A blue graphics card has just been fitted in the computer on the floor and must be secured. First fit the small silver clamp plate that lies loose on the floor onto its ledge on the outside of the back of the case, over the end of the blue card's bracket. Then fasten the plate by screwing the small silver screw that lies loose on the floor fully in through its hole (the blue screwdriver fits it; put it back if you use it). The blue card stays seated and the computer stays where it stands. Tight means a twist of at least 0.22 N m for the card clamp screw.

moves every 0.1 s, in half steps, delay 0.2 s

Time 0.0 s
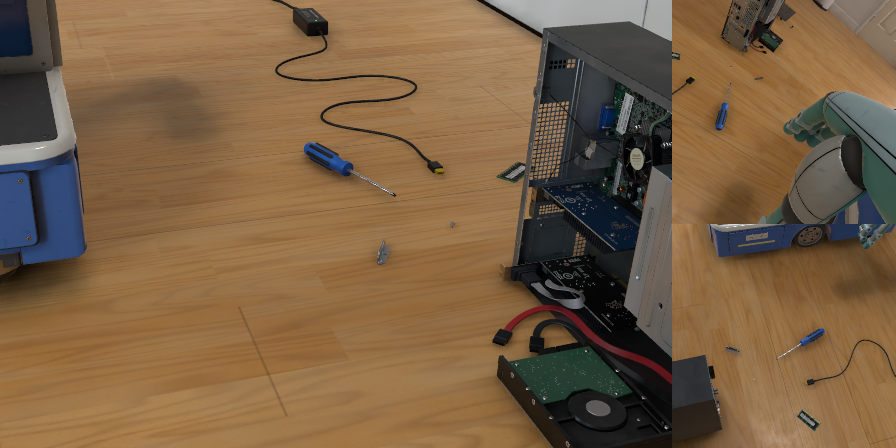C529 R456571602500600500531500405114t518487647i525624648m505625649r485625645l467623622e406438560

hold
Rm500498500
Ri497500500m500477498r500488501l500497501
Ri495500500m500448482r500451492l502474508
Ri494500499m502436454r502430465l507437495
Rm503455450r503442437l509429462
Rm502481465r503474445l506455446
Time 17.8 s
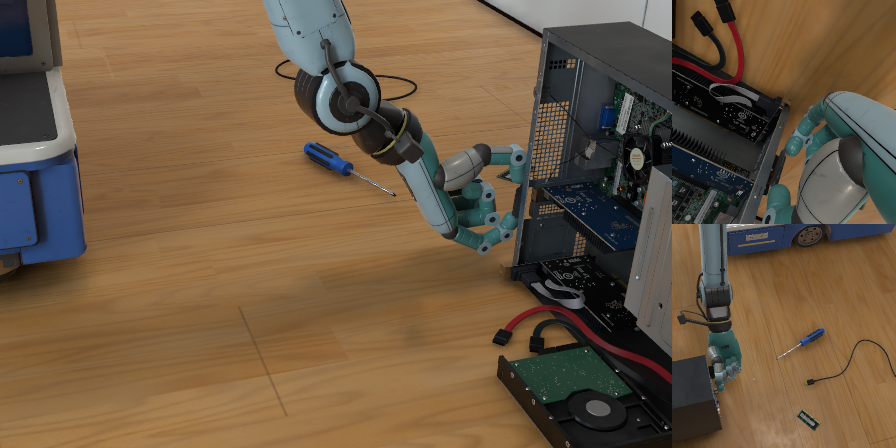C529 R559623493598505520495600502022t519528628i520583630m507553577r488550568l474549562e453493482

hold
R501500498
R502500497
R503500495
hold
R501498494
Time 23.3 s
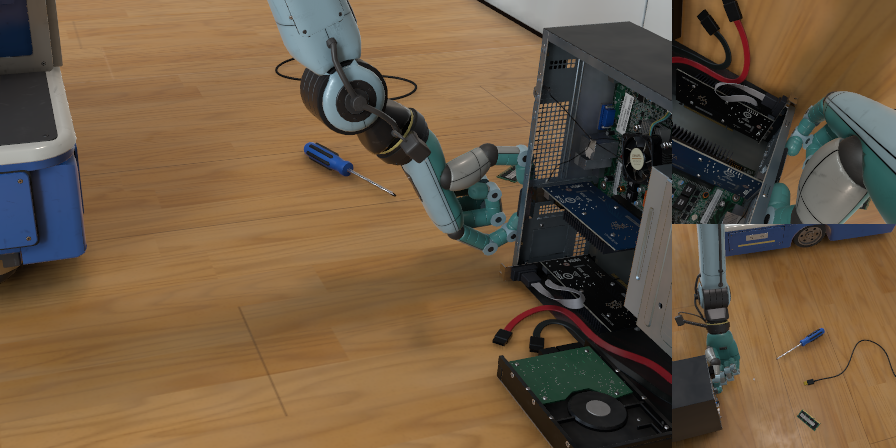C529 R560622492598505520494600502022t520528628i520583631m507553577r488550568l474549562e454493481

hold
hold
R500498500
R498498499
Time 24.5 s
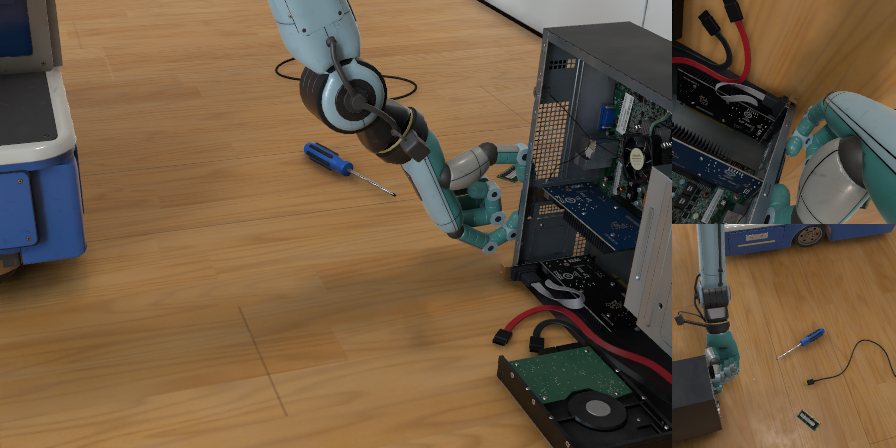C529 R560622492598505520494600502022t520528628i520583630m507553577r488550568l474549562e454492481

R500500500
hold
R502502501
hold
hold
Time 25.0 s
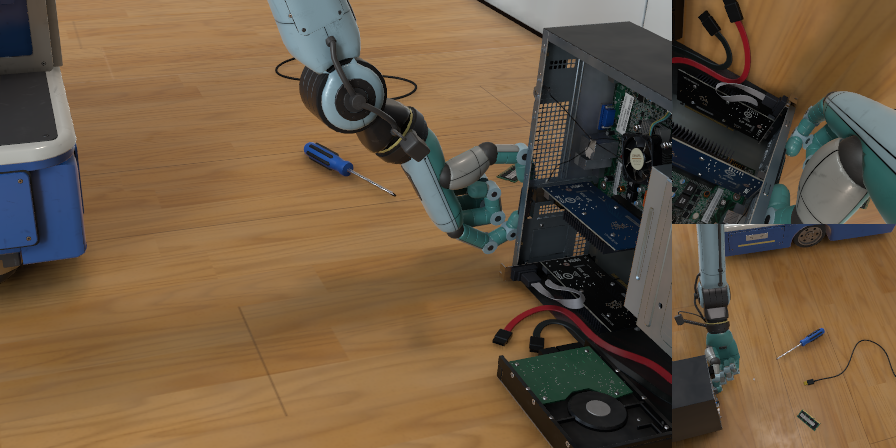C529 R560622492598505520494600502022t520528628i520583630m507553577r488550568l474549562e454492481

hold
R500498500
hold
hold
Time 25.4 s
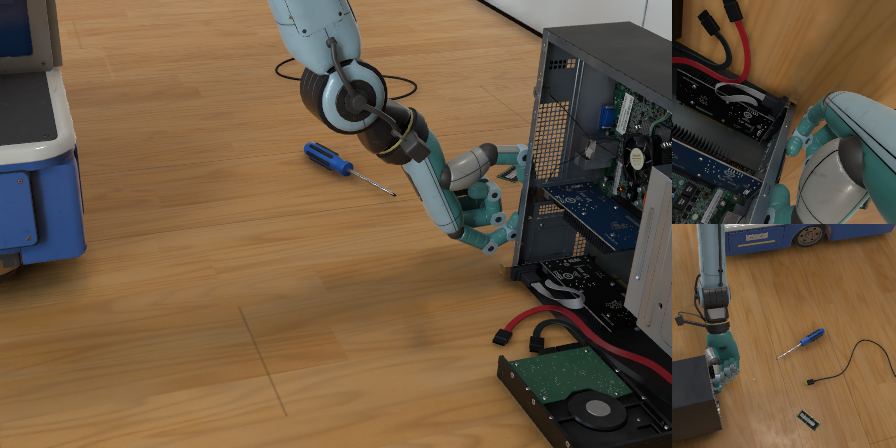C529 R560622492598505520494600502022t520528628i520583630m507553577r488550568l474549562e454492481

hold
hold
R502500501
hold
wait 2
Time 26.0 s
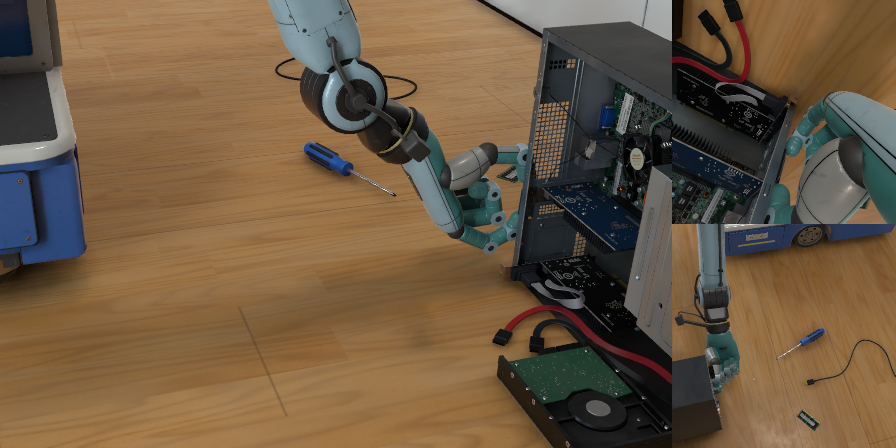C529 R560622492598505520494600502022t520528628i520582630m507553577r488550568l474549562e454492481

hold
hold
hold
R503500499
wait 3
R503498502
hold
hold
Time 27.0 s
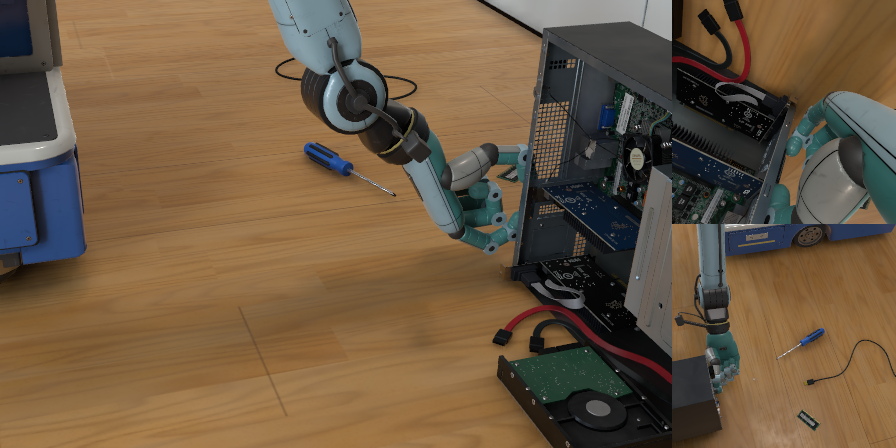C529 R560622492598505520494600502022t520528628i520582630m507553577r488550568l474549562e454493481

R504498500
hold
hold
R503500499
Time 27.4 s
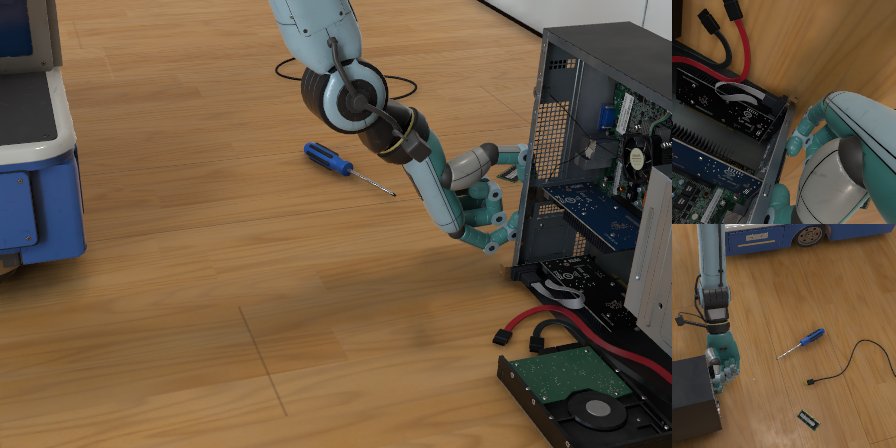C529 R560622492598505520494600502022t520528628i520583630m507553577r488550568l474549562e454493481

R501500498
hold
hold
hold
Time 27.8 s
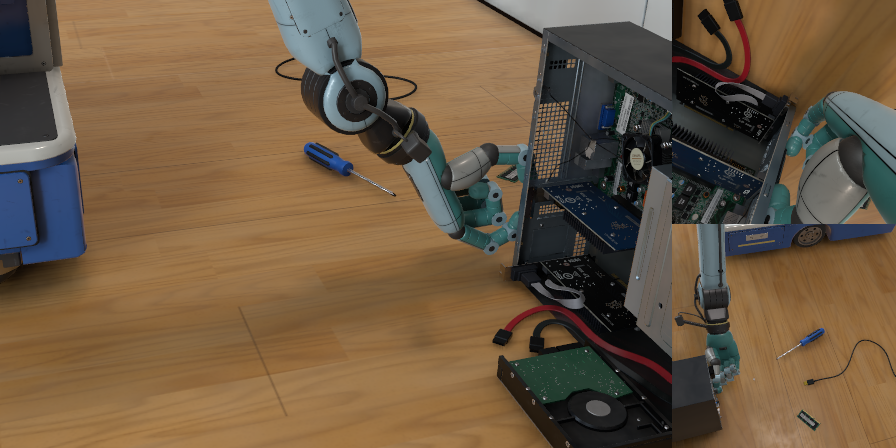C529 R560622492598505520494600502022t520528628i520582630m507553577r488550568l474549562e454493481

R501500498
hold
hold
R502500497
hold
hold
R503500499
R504500500
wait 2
R506500499
R507500500
hold
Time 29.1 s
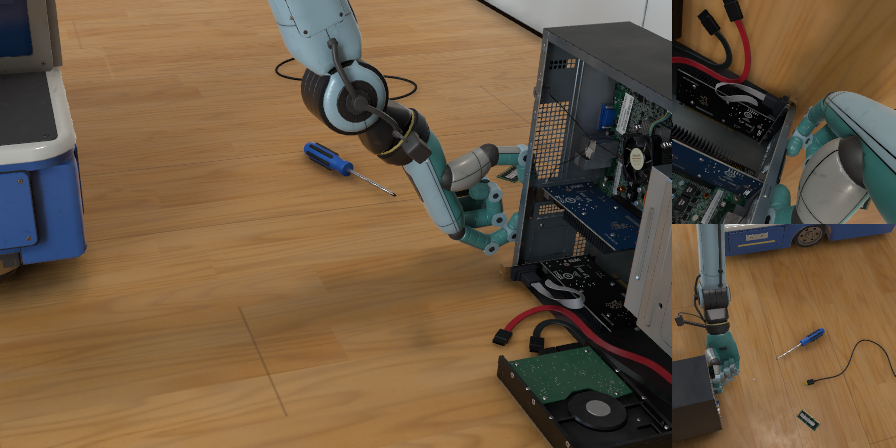C529 R560622492598505520494600502022t519528628i520582630m507553577r488550568l474549562e454493481

hold
Rt501504499i501494498
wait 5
R507498500
hold
R509498501
hold
hold
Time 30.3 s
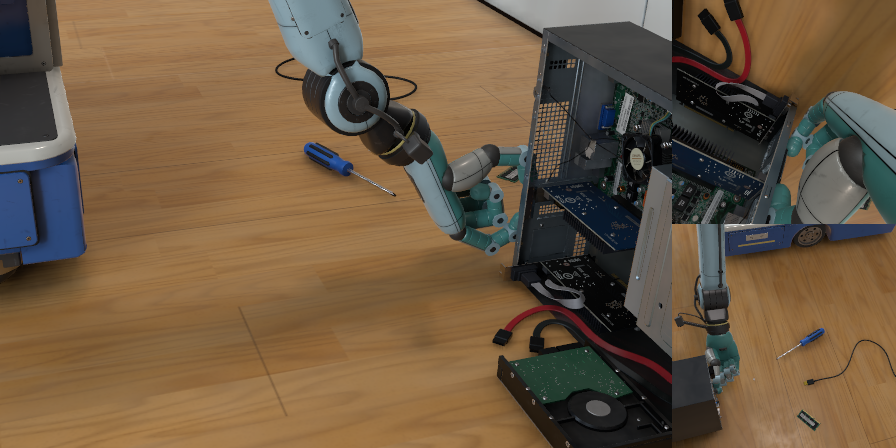C529 R561622492598505520494600502022t519528628i520582630m507553577r488550568l474549562e454493481

R504498500
R503498499
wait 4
R501498498
hold
hold
hold
R501500498
R499500497
hold
hold
hold
R498500499
hold
hold
R493498503
R489498510
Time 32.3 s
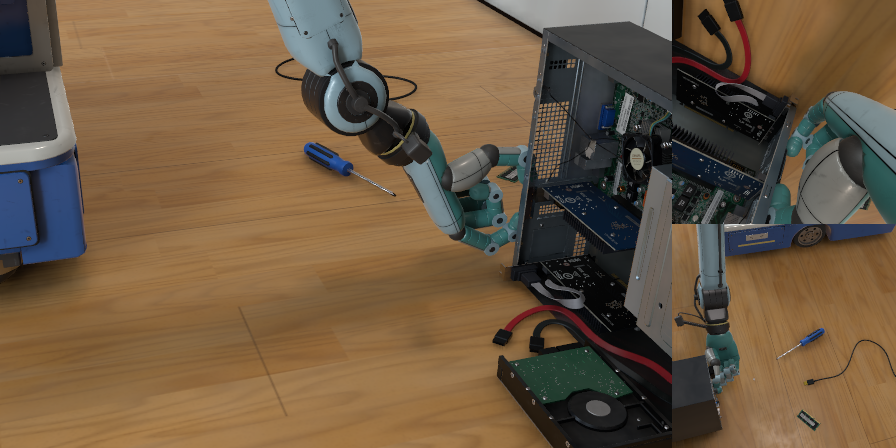C529 R560622492598505520494600502022t519528628i520582630m507553577r488550568l474549562e454493481

R486498515
R487498518
R489500514
hold
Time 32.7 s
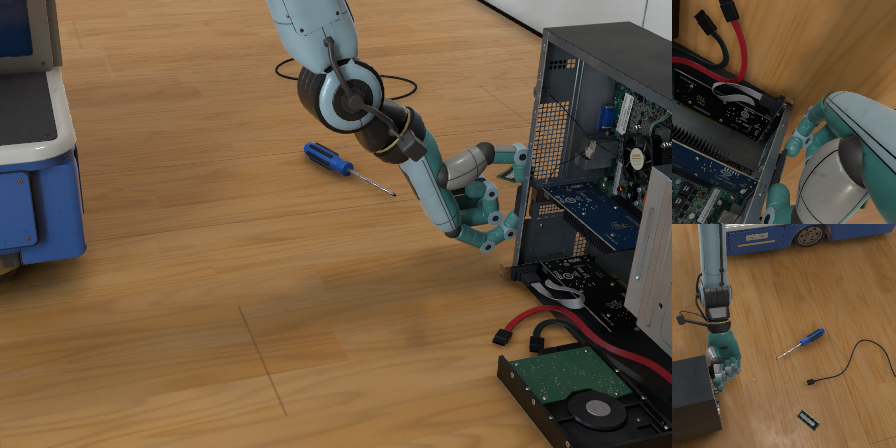C529 R559622493598505520494600502022t520528628i520582630m507553577r488550568l474549562e453492482

hold
hold
hold
R502498497497500501500
R505498491
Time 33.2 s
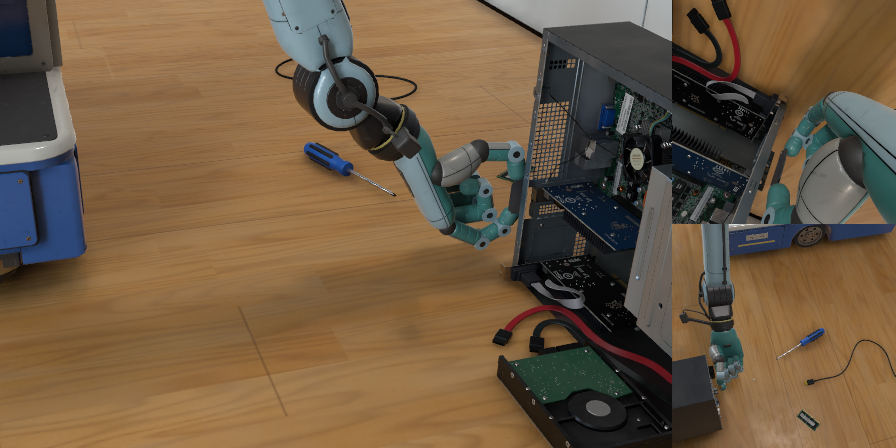C529 R558622494598505520494600502022t520528628i520582630m507553577r488550568l474549562e453492483

R509498489
R510500487499500502500
R509500489499500502500
R507500488
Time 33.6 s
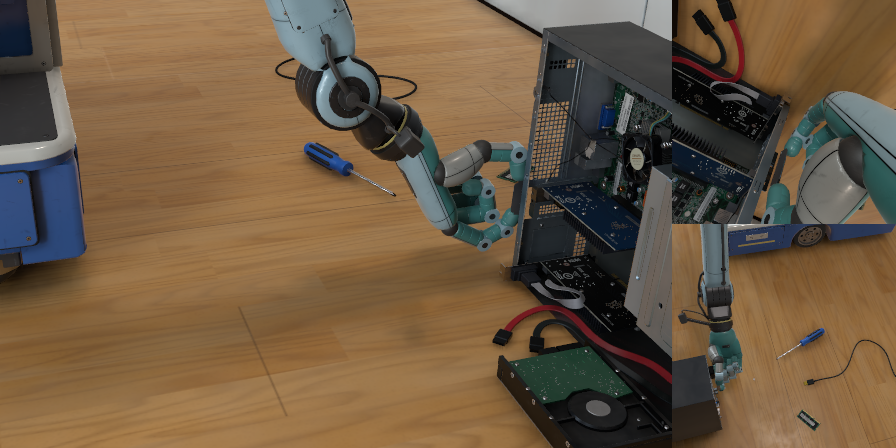C529 R559622493598506520494600501022t520528628i520582630m507553577r488550568l474549562e454492482

hold
hold
R501500498
hold
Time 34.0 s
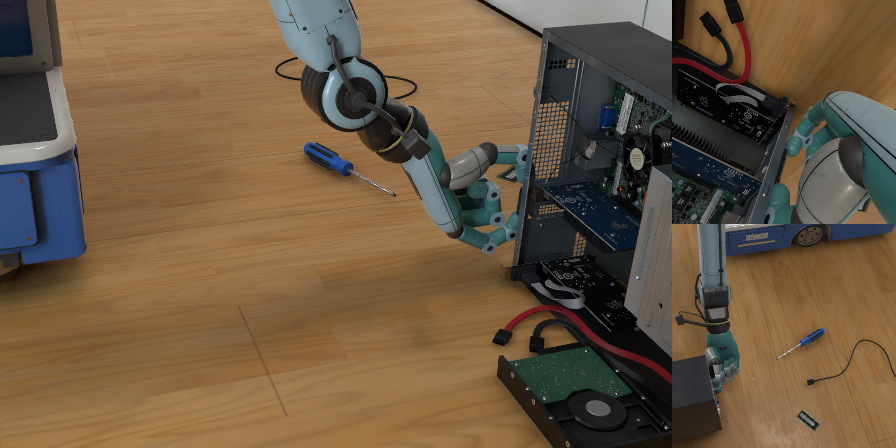C529 R560622492598506520493600501022t520528628i520582630m507553577r488550568l474549562e454492481

hold
hold
R501500498
hold
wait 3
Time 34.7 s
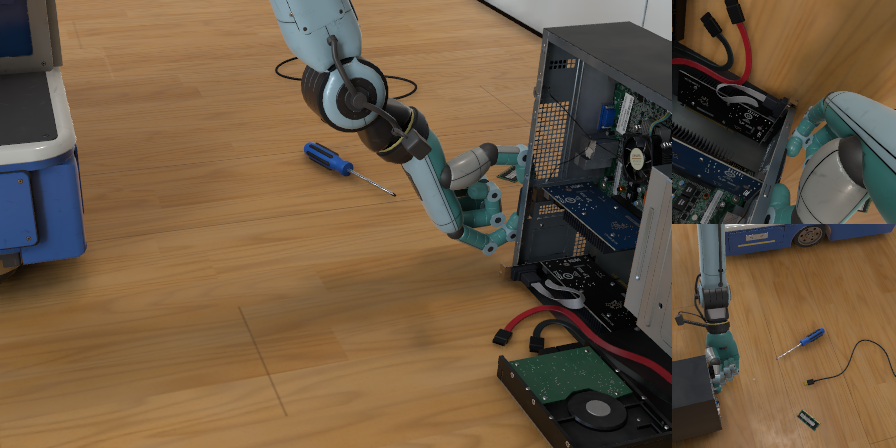C529 R560622492598506520493600501022t519528628i520582630m507553577r488550568l474549562e454492481

hold
R501500498
hold
hold
R499500497
R497500498
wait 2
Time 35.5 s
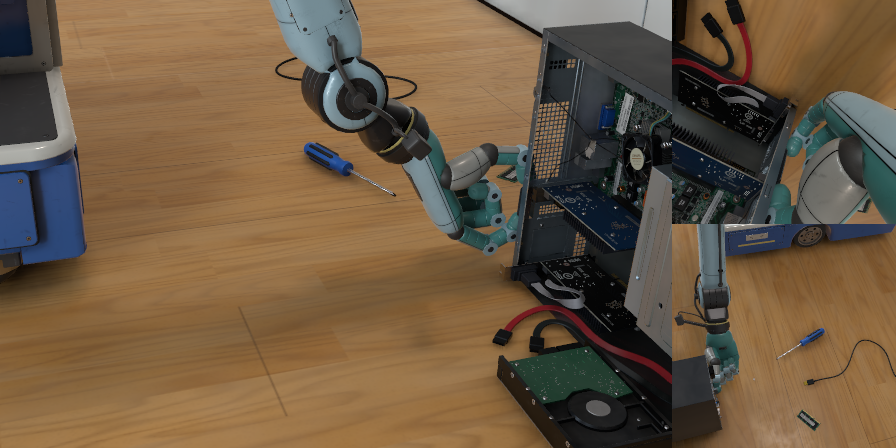C529 R560622491598506520493600500022t519528628i520582630m507553577r488550568l474549562e454492481

hold
hold
hold
R497500498
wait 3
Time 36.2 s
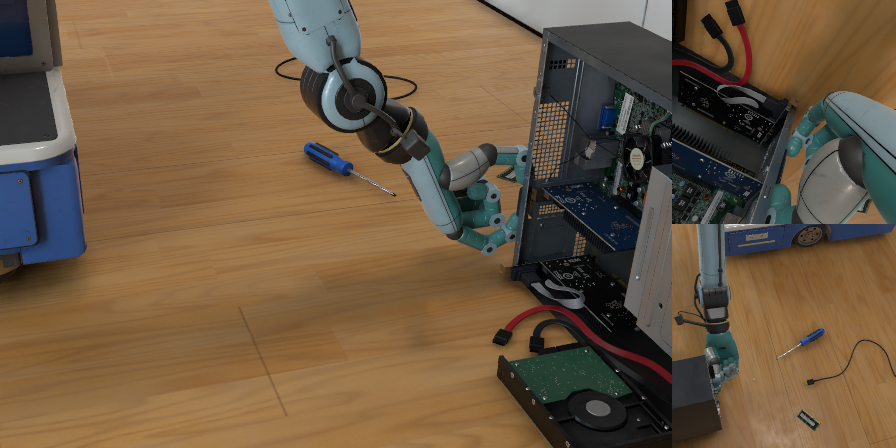C529 R559622491598506520493600500022t519528628i520582630m507553577r488550568l474549562e454492481

hold
hold
R497500498
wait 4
R495500497
hold
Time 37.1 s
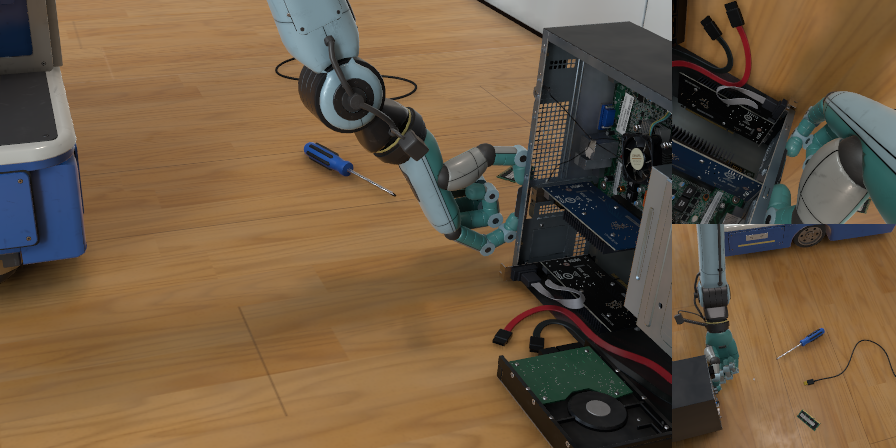C529 R559622491598506520493600501022t519528628i520582630m507553577r488550568l474549562e454492481

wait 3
R498500496
R495500497
hold
hold
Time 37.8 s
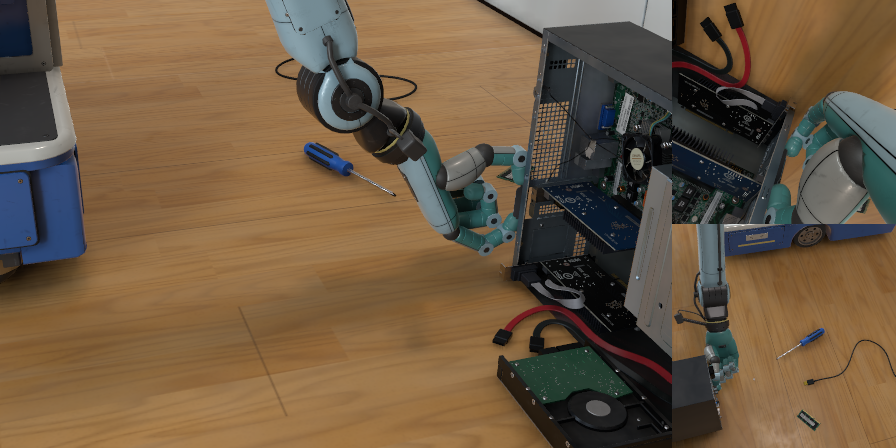C529 R559622491598506520493600501022t519528628i520582630m507553577r488550568l474549562e454491481

hold
hold
R498500496
R496500495
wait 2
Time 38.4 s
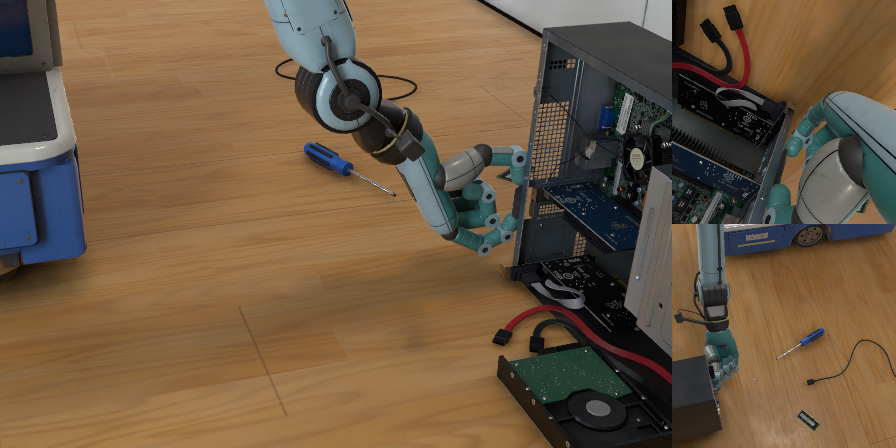C529 R558622491598506520493600501022t519528628i520582630m507553577r488550568l474549562e454491481

hold
R485496512510506504500
R473490528522512506500
R471486539532516508500
R480484540541518509500
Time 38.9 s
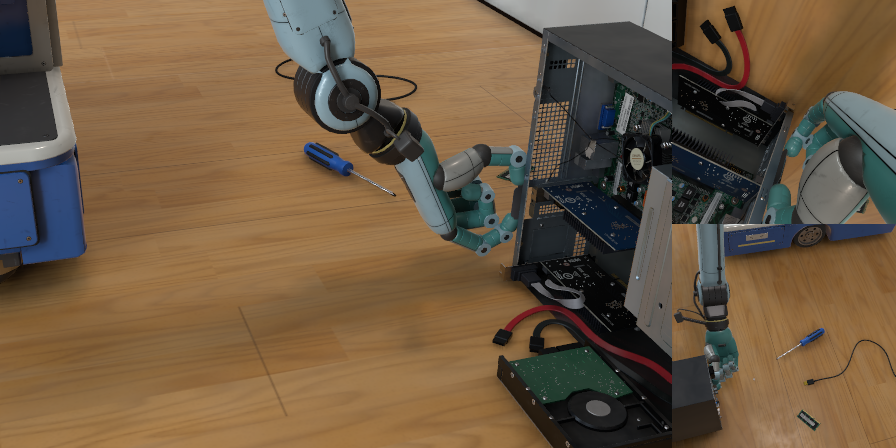C529 R557622491598507519493600503022t520528628i520582630m507553577r488550568l474549562e454490482

R490484536545520511500
R489486533545520514500
R490488531544520516500
R487490529544520516500
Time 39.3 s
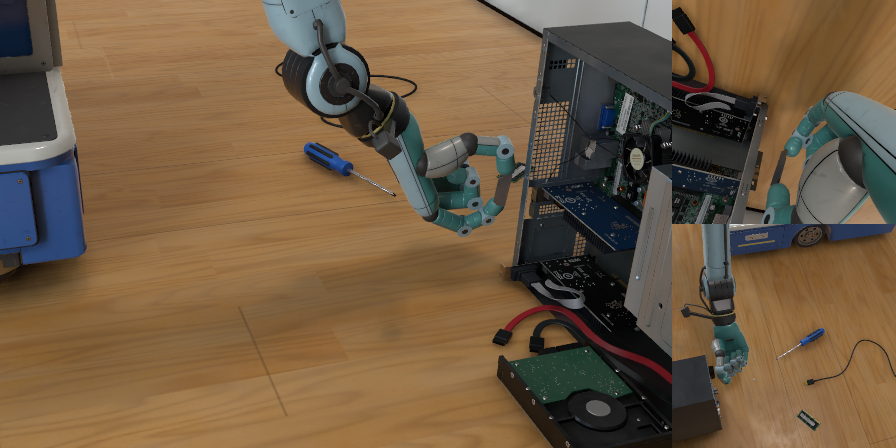C529 R554620496599509511489596524022t520528628i520582630m507553577r488550568l474549562e456484484

R487492529545520518500
R486494527544520520500
R484498526543518522500
R484502523542518523500
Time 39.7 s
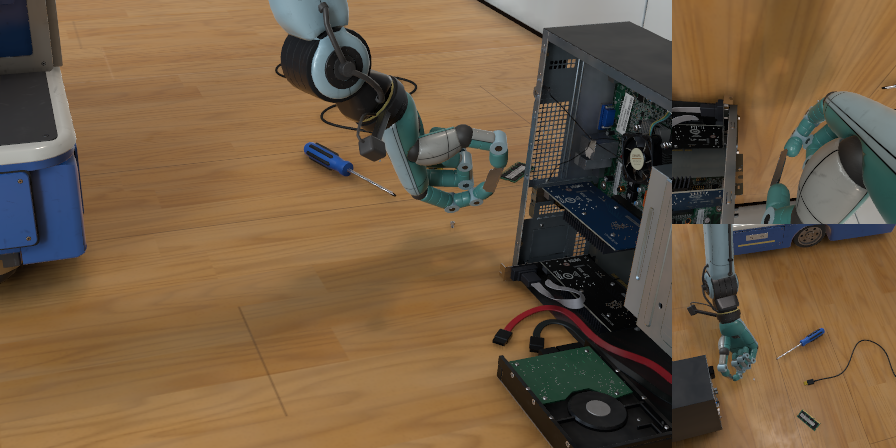C529 R552619501599516502485586548022t520528628i520582630m507553577r488550568l474549562e459480485

R482504522541518525500
R483504520542520528500
R481508516540520530500
R480510513539520529500
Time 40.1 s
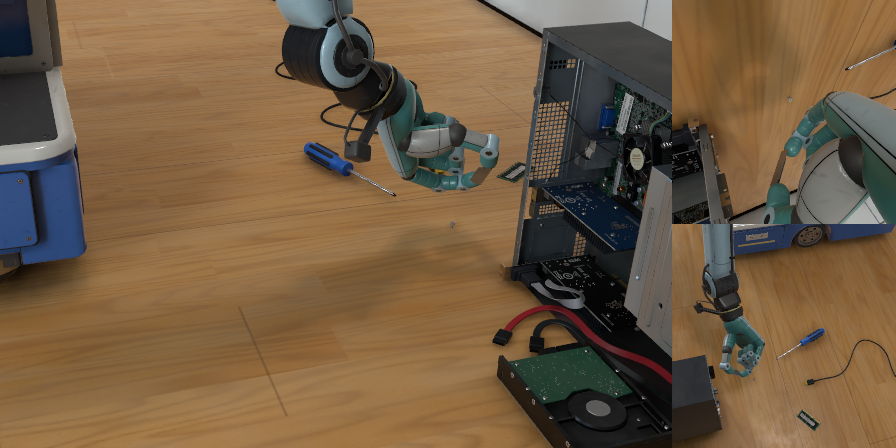C529 R549619504596527498481573565022t520528628i520582630m507553577r488550568l474549562e462477485

R478514510538520530500
R479516508537520532500
R479518504536520534500
R477522502535520535500
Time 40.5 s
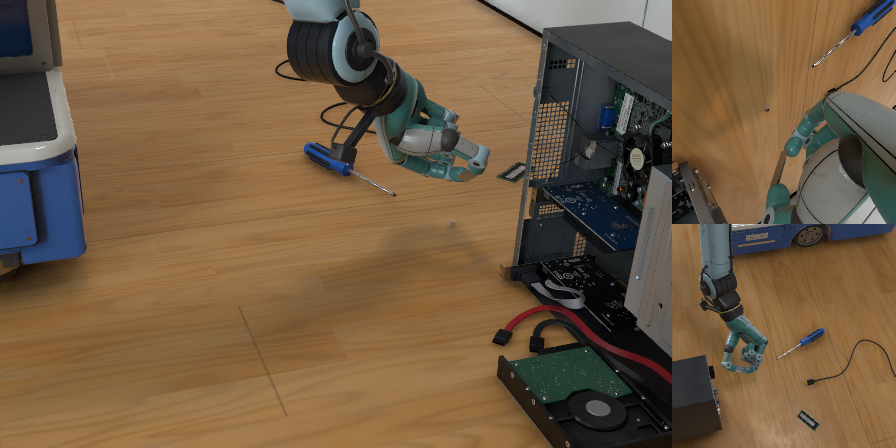C529 R545622506590544494479552583022t520528628i520582630m507553577r488550568l474549562e466475484

R477524500532520536500
R476524497531520538500t499503499
R475526491528520538500
R476526490528522538500
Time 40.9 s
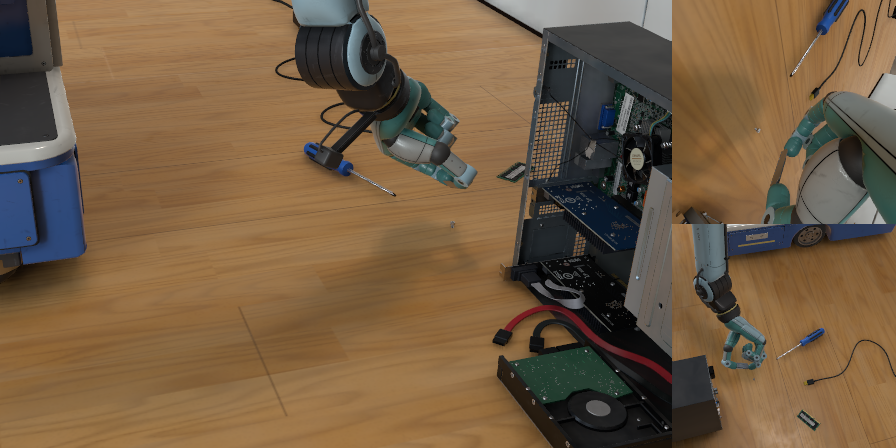C529 R542626507579561495481533592022t520528628i520582630m507553577r488550568l474549562e469476481

R475528487527522540500
R473528486526522542500
R472528480523522542500
R471528478520522543500
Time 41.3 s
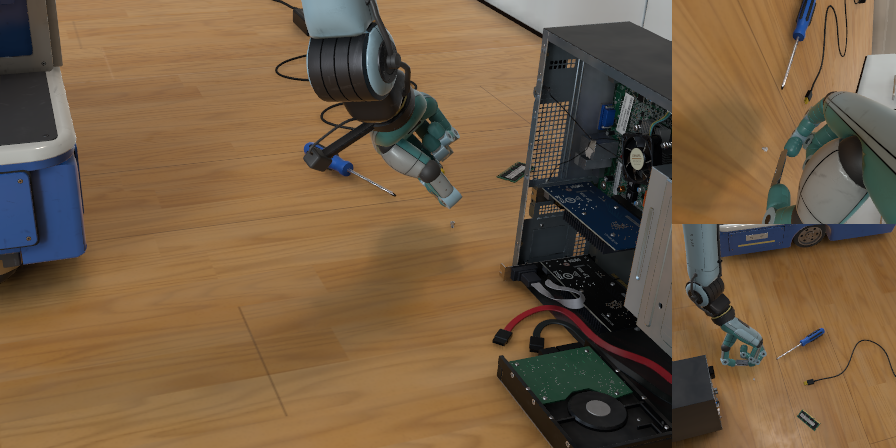C529 R537631505564577497487515598022t519528629i520582630m507553577r488550568l474549562e471478477

R473528476519524542500
R472528473518524544500
R471528470517524545500
R471528470515524544500
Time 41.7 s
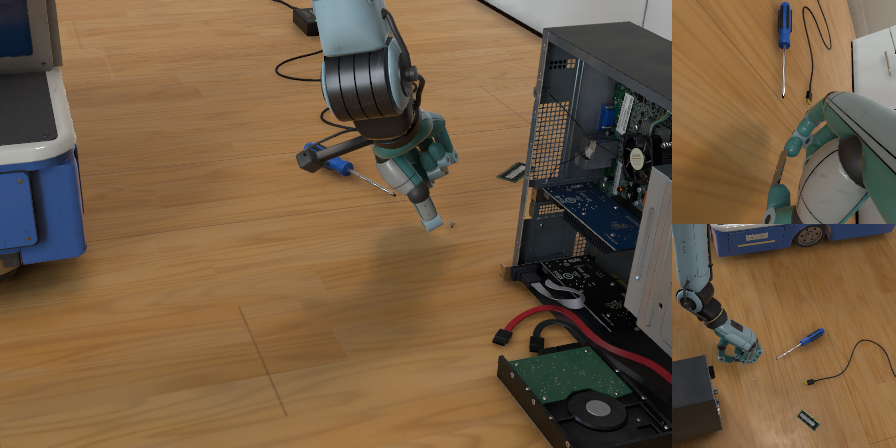C529 R532636502545589499497502600022t519528629i520582630m507553577r488550568l474549562e472481473

R471526468512524545500
R469526467510524544500
R472522469508522540500
R476518471507518535500
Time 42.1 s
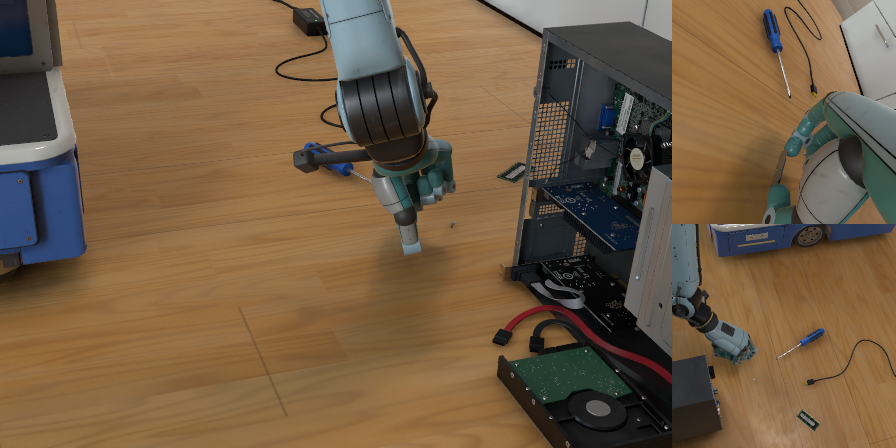C529 R526641498523597502510495599022t519528629i520582630m507553577r488550568l474549562e472486468

R484512481504512524500
hold
hold
hold
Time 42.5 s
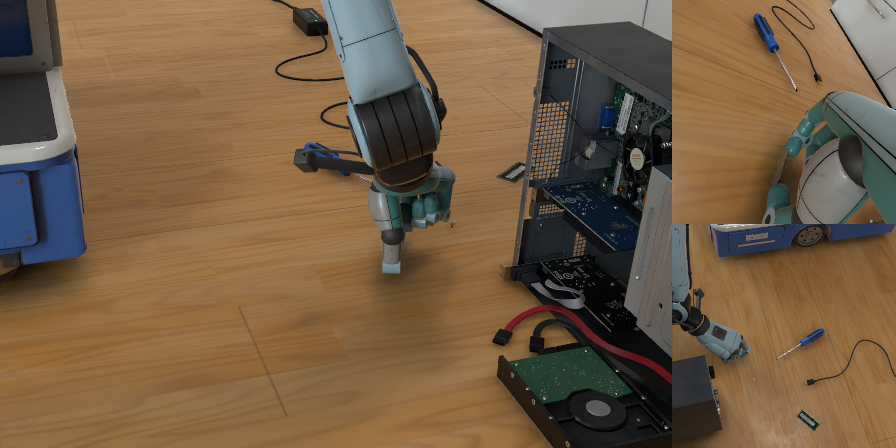C529 R522644494506600505520494598022t519528629i520582630m507553577r488550568l474549562e471490465

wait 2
R500500500
R500504500
R500506500
R500508500
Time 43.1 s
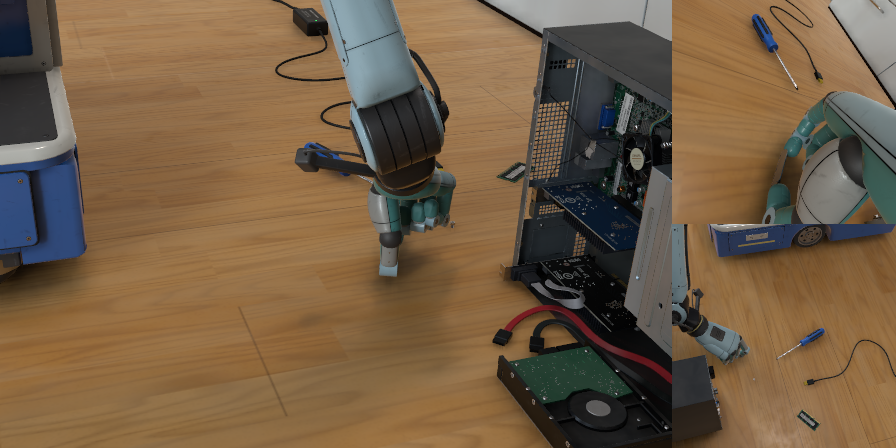C529 R522644493504600505520495598022t519528629i520582630m507553577r488550568l474549562e470490465

R500506500e487514502
R503506499
R502506501
R500508500
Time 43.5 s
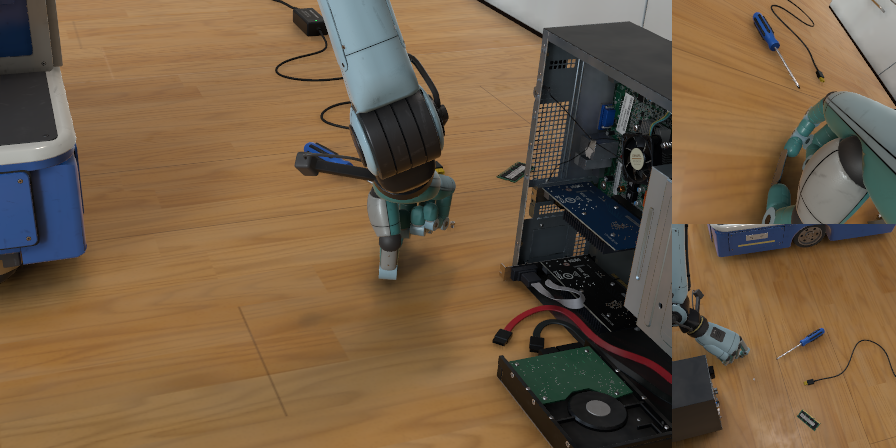C529 R522645493504600505520495598022t519528629i520582630m507553577r488550568l474549562e469492465

hold
hold
R500500500
hold
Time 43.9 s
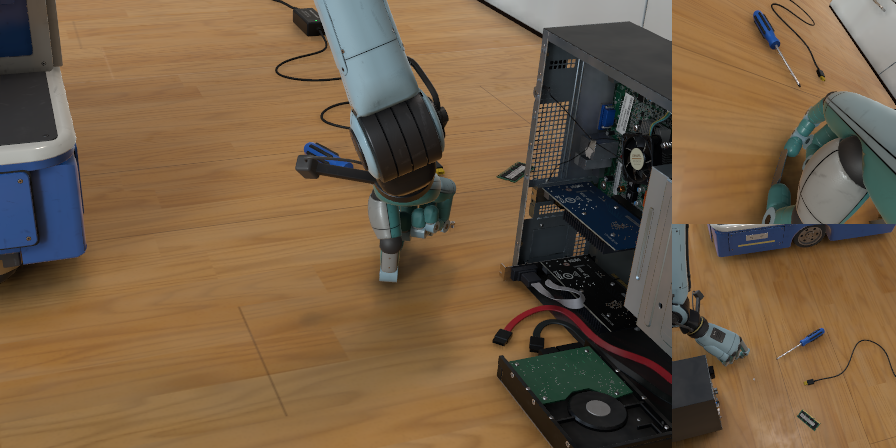C529 R522646493504600504520495598022t519528628i520582630m507553577r488550568l474549562e468493465

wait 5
Rt500502499i501495498m500500501r500500501l500500501
Rt500501499i501496498m500499502r500500502l501499502
Rm500499504r500499503l501499503
Ri500497498m500499504r500499503l501499503
Rm500500504r500499503l500499503
Ri500497499
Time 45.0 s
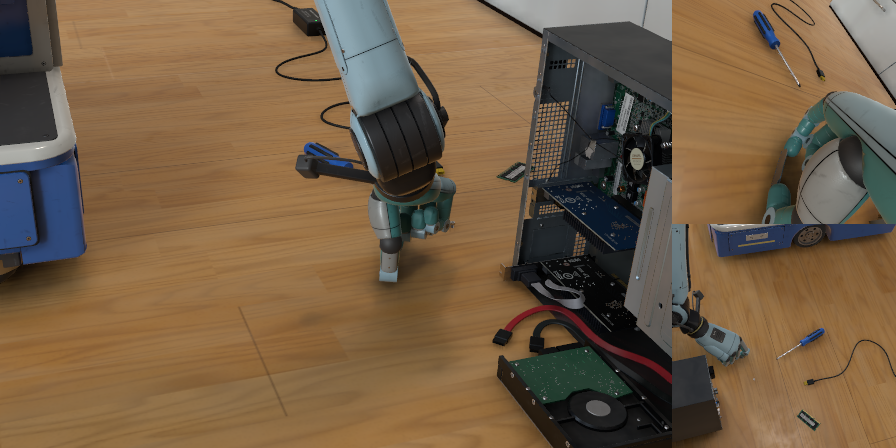C529 R522646493504600504520495598021t519528628i520582630m507552580r488549571l475548564e468493465

Rm500500502r500500502l500500502
Rt500500499m500500502r500500502
hold
Rt500501500i500498499
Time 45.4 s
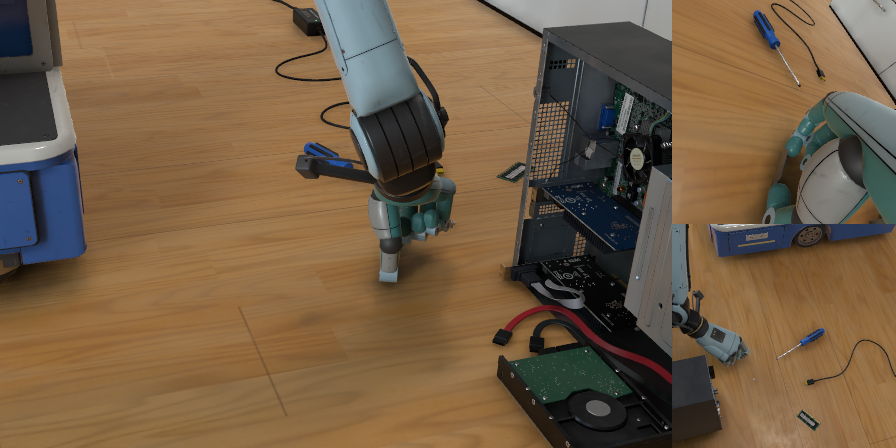C529 R522646493504600504520495598021t519528628i520582630m507552584r488549574l474547567e468493465

Rt500501500i500499500m500500499r500500499
Rt500500501i500501500
Rt500499500i500501500
Rt500498500i500502500
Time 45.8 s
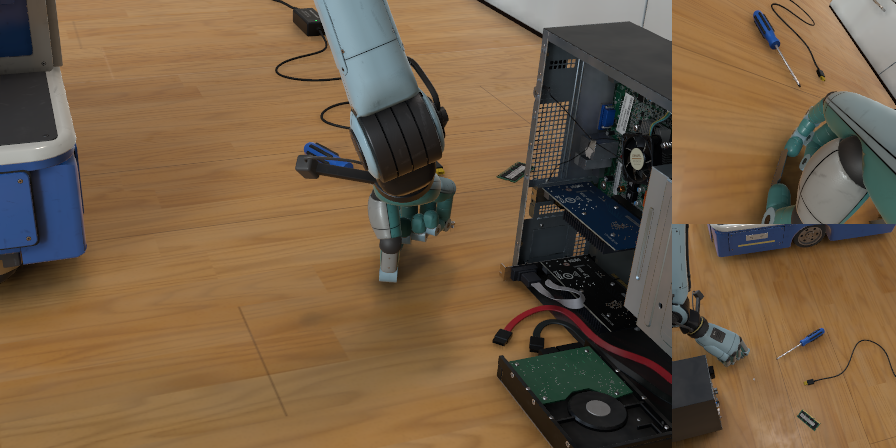C529 R522646493504600504520495598021t520528628i520582630m507552583r488549574l474547567e468493465

hold
Rt499496500i499504500
Rt499495501i499504500
Rt499495501
Rt499496501
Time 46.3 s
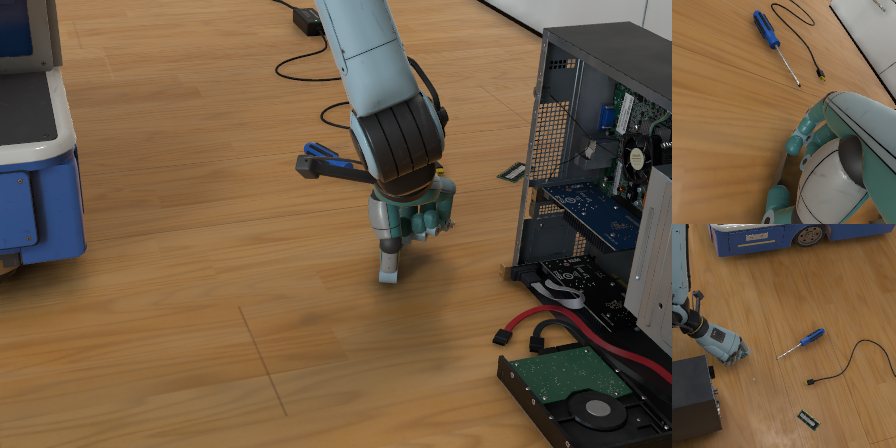C529 R522646493504600504520495598026t519525628i519586630m507552583r488549574l474547567e468493465

hold
hold
hold
hold
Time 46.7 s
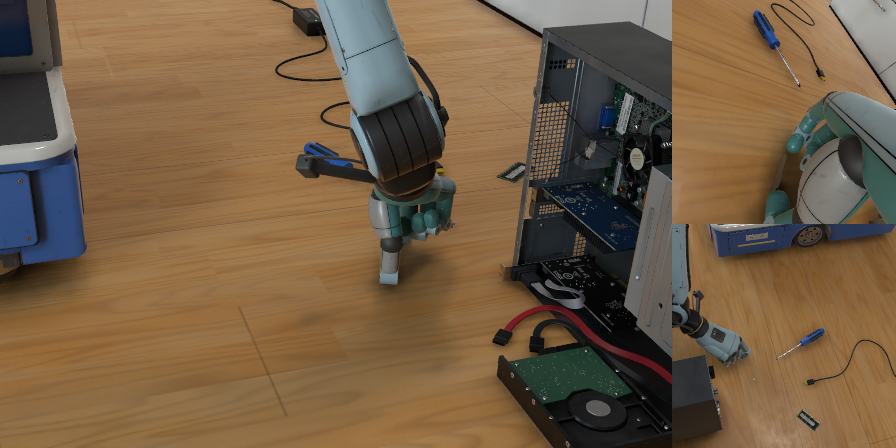C529 R522646493504600504520495598031t518521628i519588630m507552583r488549574l474547567e468493465

R498498499
R498496499t500499501
R500494500
R500494500t501500500
Rt501501500
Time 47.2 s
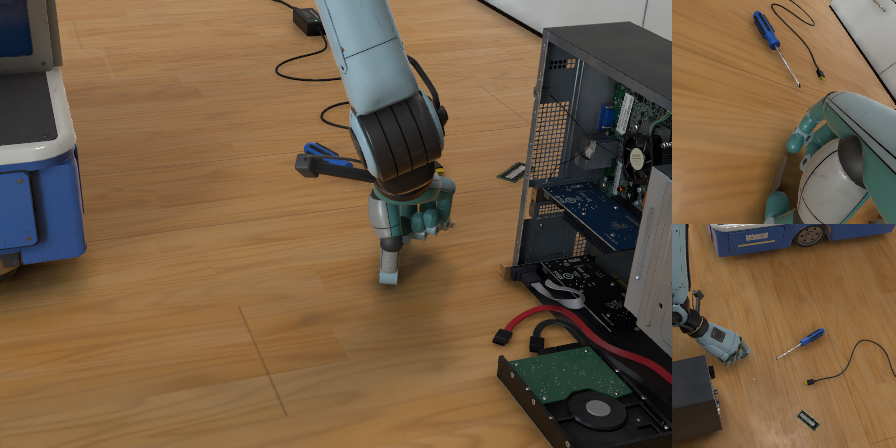C529 R522645493504600504520495598032t518521629i519588630m507552583r488549574l474547567e469492465

R500496500t501502499i500501500m500500502r500500501l500500501
Rt500502499i500501499r500500502
Rm500500503l500500502
Rr500500502
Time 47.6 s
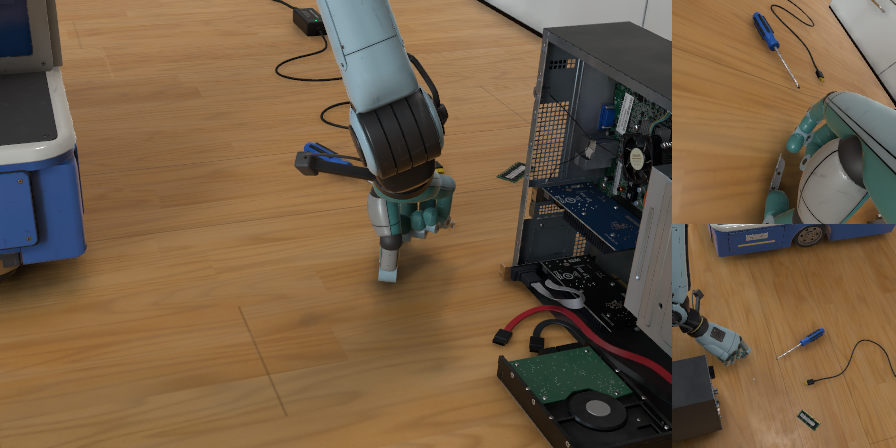C529 R522645493504600505520495598030t519522628i519589630m507552585r488549575l474547568e469492465

Rl501499501
Rm500500501
Rt501500500m500500501r500499501l501500501
Ri500499500m500500501l500500501
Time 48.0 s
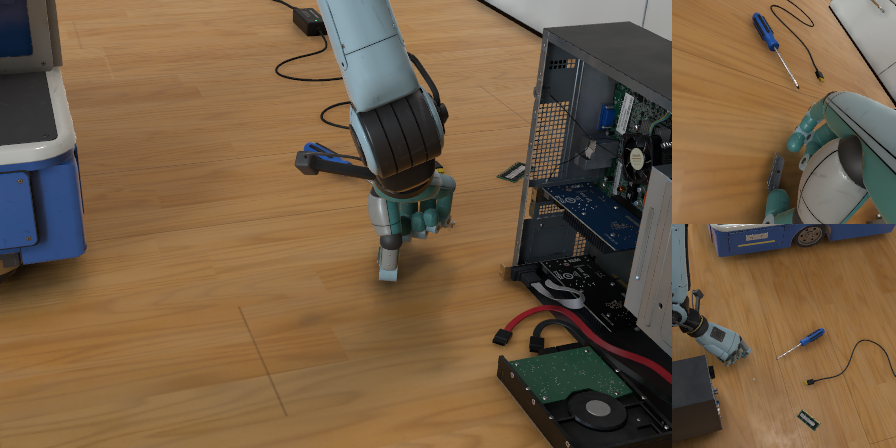C529 R522645493504600505520495598030t519523628i519589629m507552587r488548577l475546570e469492465

R500502500
R503504499
hold
R503504499
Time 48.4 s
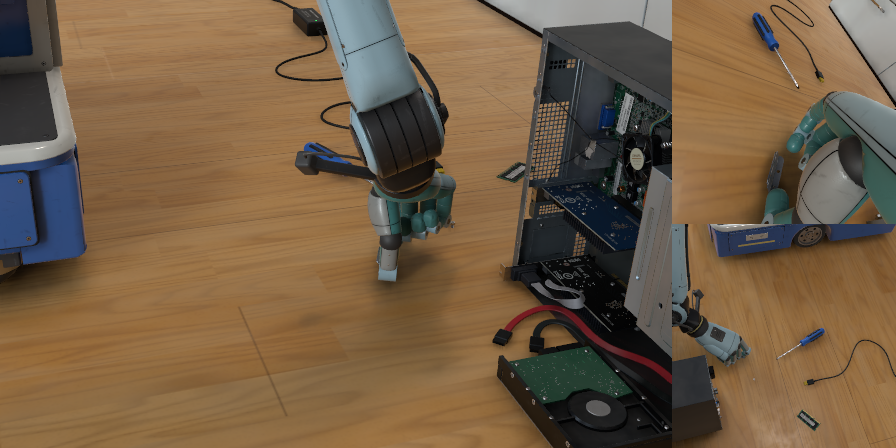C529 R522645493504600505520495598029t519523628i519588629m507552588r488548578l474546571e469492465

R500504500m500500501
Rr500500501
hold
hold
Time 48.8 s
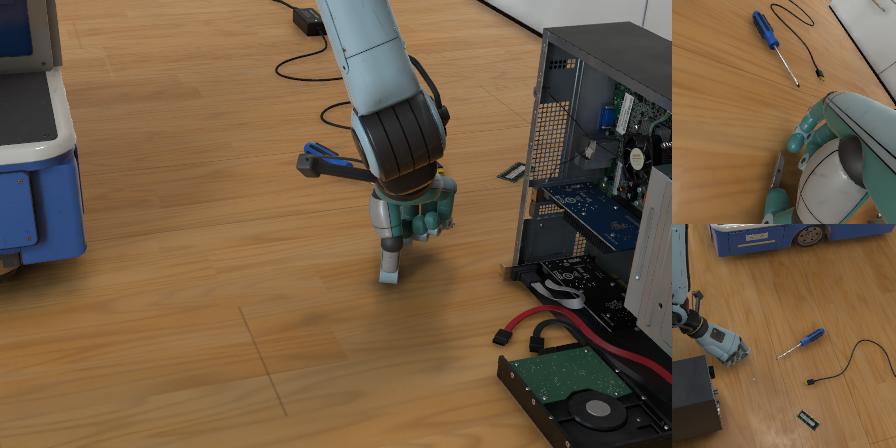C529 R522646493504600505520495598029t520523628i519588629m507552588r488548578l474546571e468493465

hold
R501500498
R501500494
R502500492
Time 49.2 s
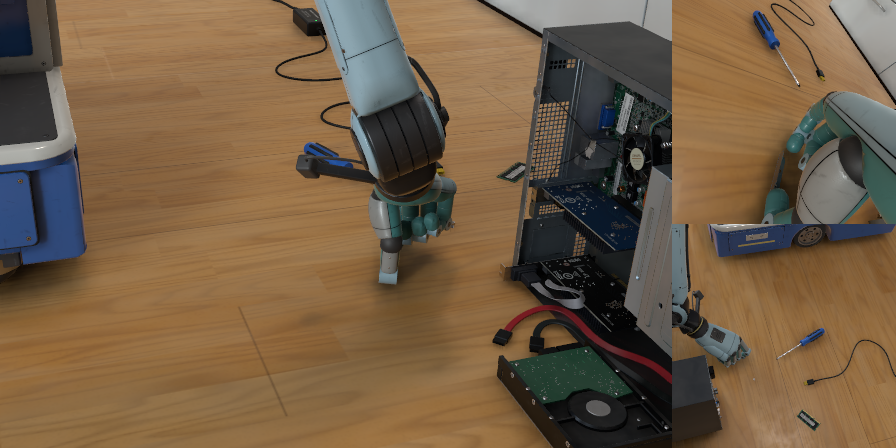C529 R522646493504600505520495598029t520523628i519588629m507552588r488548579l474546571e468493465

R502500492
hold
hold
hold
